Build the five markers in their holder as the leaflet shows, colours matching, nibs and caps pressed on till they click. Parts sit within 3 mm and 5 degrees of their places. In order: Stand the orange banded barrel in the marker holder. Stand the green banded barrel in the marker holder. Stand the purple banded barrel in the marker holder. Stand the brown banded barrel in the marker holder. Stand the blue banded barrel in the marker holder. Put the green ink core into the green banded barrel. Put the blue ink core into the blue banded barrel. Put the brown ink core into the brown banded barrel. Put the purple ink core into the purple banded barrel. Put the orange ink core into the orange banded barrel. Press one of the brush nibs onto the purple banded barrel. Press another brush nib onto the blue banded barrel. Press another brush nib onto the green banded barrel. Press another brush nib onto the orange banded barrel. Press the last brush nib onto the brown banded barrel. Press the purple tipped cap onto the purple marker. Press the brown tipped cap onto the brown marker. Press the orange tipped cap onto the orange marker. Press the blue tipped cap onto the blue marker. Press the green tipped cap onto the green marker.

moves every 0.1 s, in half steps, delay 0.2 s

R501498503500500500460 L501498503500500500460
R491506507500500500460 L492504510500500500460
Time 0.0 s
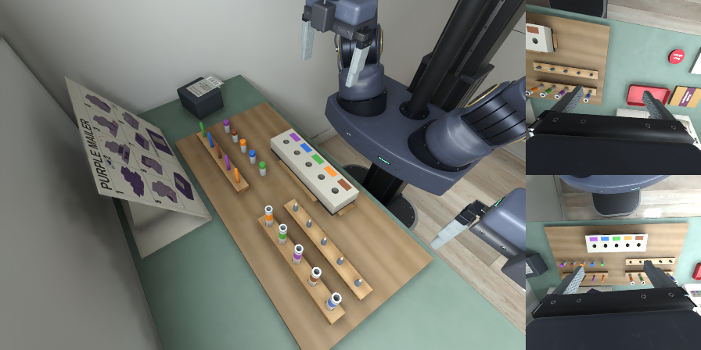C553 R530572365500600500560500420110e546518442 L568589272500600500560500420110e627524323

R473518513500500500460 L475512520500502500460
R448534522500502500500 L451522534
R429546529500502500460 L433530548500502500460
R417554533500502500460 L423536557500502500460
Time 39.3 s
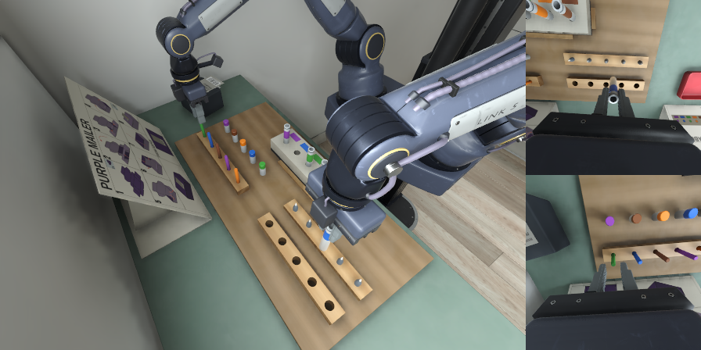C553 R449626396500600500555500417026e512538434 L527608300500600500551500414016e600531323

L490478613500504500500
L491478611
L491478611502504501500
L492476614
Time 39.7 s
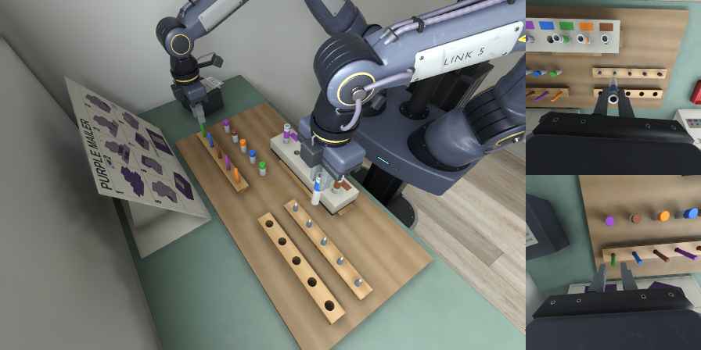C553 R449626396500600500555500417026e512538434 L525603324500600499549499413016e601526331

L493480612500502500500
L493484612500504500500e477500529
L491500611
L492520603502504501500
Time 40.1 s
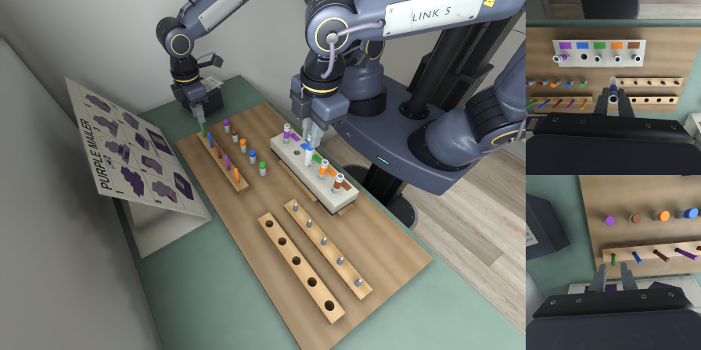C553 R449626396500600500555500417026e512538434 L523599347500600499547500412016e599524339

L495552576
L498576547502502501500
L501580520500504500500
L502564505
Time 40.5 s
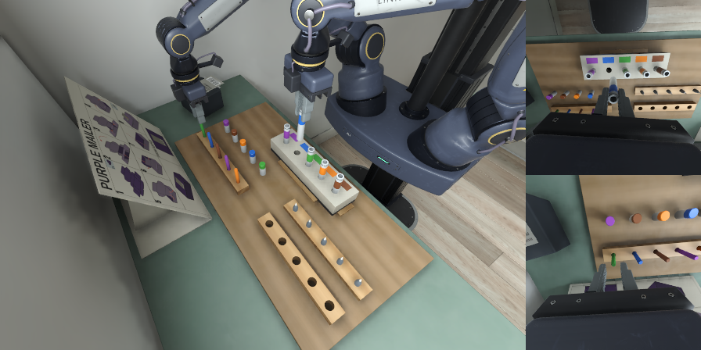C553 R449626396500600499555500417026e512538434 L521603368500600500545500410016e593525345

L503536499
hold
hold
hold
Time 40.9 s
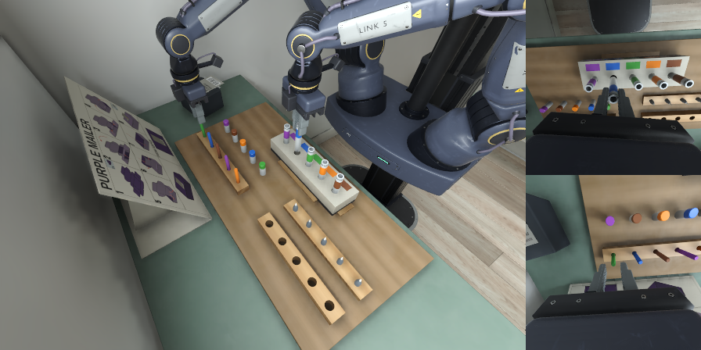C553 R449626396500600500555500417026e512538434 L520617370500600500543499410016e588528346

hold
L502502501
L504508502
L504516500
L503522499
L503532499500490500500
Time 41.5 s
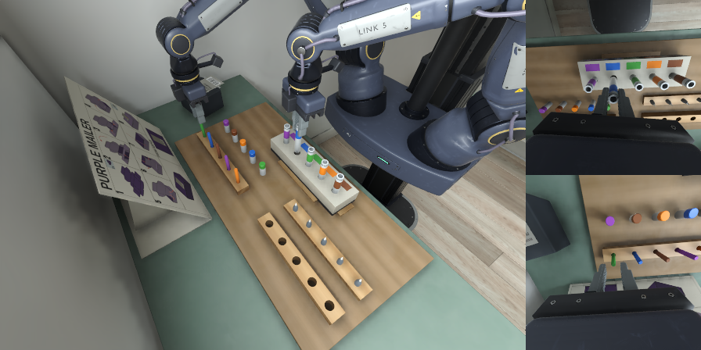C553 R449626396500600499555500417026e512538434 L520618371500600500543500410016e588528346

L503538499502480501500
L504534500502480501500
L503524499500486500500
L502512501
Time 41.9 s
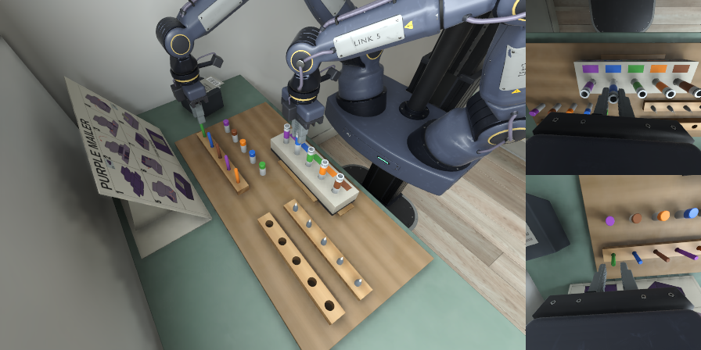C553 R449626396500600499555500417026e512538434 L520624370500600500549500413016e586529347

L502502501499498502500
hold
L503500499
R503500499
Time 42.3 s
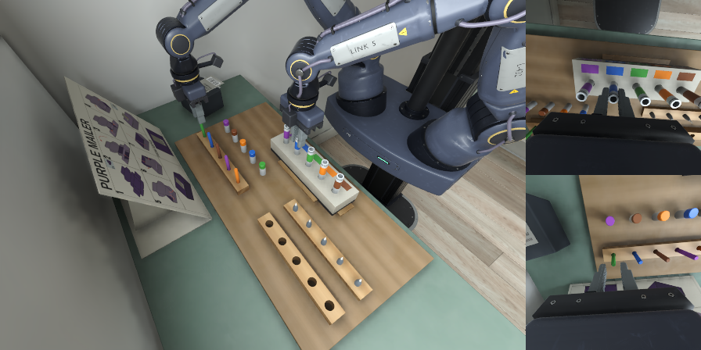C553 R449626396500600499555500417026e512538434 L520628371500600500555500416016e585530347

R503512499
R503526499
R502526501
R502516501
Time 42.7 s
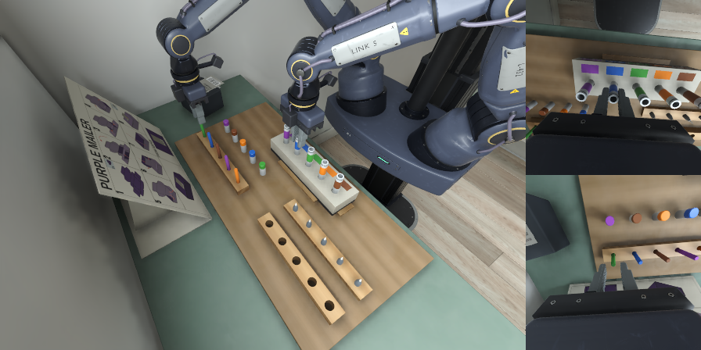C553 R449627396500600499555500417026e512539433 L520628370500600500555500416016e585530347

R503506499
R503500499
hold
R502498501500500500474 L503500499500500500518
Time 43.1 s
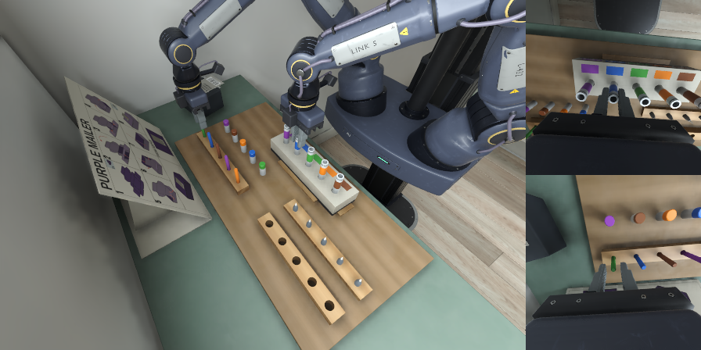C553 R449632396500600500555500417026e511540433 L520628370500600500555500416016e585530347

hold
hold
hold
hold
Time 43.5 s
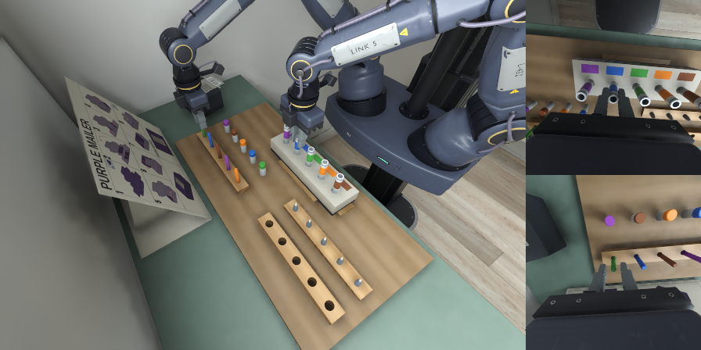C553 R449632396500600500555500417020e511540433 L520628370500600500555500416017e585530347

hold
R503494499 L502494501
R503474499 L502474501
R504452500 L503450499
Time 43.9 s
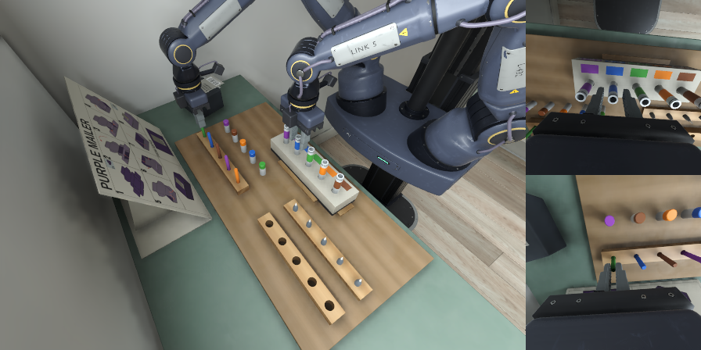C553 R449632396500600500555500417008e511540433 L520628370500600500555500416034e585530347

R510434498 L507436488
R521430491 L512434470500500500496
R549442477 L521460439
R577454465 L528488410
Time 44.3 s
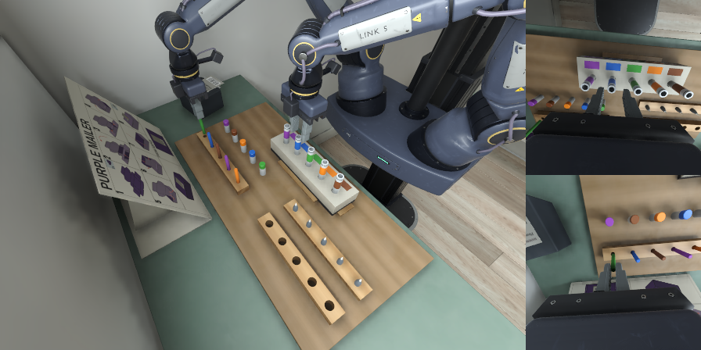C553 R450622395500600499555500417008e513537434 L521618369500600500555500416034e588528347

R596464455 L535512393
R601468455 L535522393
R603472454 L535528393
R602474453 L533528394
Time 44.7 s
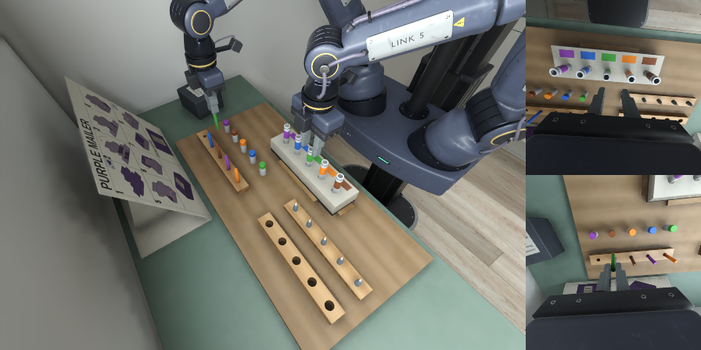C553 R466613388500600500555500417008e522530436 L527616350500600500555500416030e596525339

R602474453 L533528394
R599474454 L534528397
R601474455 L535528395
R603474456 L535528395
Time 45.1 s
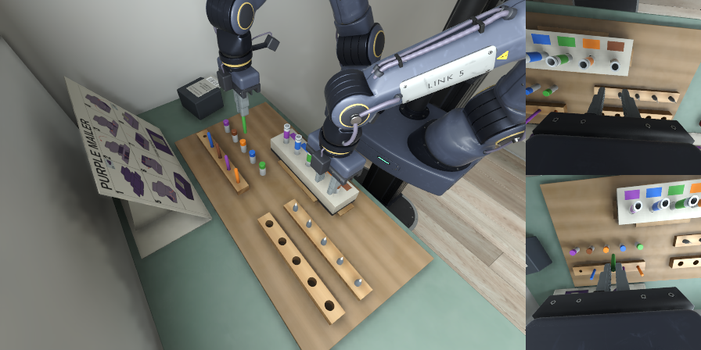C553 R487607378500600500555500416008e532524437 L533622328500600500555500416030e602526331

R600474457 L532528396
R602476453 L533528394
R602480453 L532528396
R597486458 L531526403
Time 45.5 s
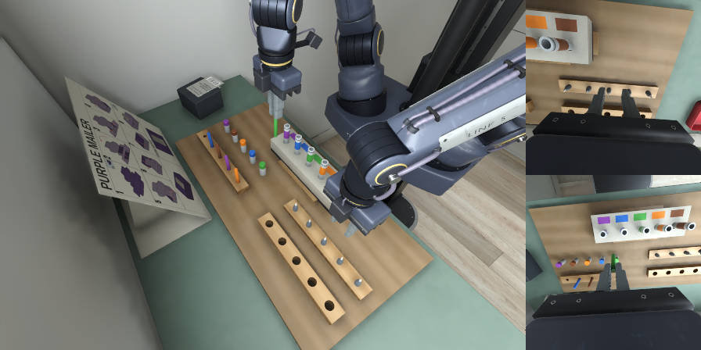C553 R508602369500600500555500416008e538521438 L540629306500600500555500416030e605529323

R578500467 L527522418
R552514478 L521516439
R526514489 L511508468
hold
